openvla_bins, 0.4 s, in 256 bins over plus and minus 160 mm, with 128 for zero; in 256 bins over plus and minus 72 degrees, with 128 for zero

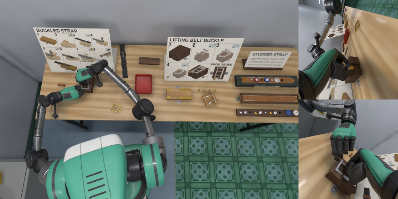R -406 -98 1155, -26 32 91, -95 11 -30, 0, tips 21 44 80, 17 50 125, 6 43 74, -10 40 66, -22 39 60. L -423 -53 1151, 15 -37 92, -98 4 18, 4, tips 12 -32 124, 16 -58 125, 7 -45 63, -10 -43 56, -22 -42 51. Base. Camera 1149, 1 -28 -96

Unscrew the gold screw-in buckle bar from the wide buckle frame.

128 128 128 128 128 128 0 128 128 128 128 128 128 128 128 128 128 128 128 128 128 128 125 128 127 128 177 113 7 128 128 128 128 128 128 128 128 128 128 128 128 128 128 128 128 128 128
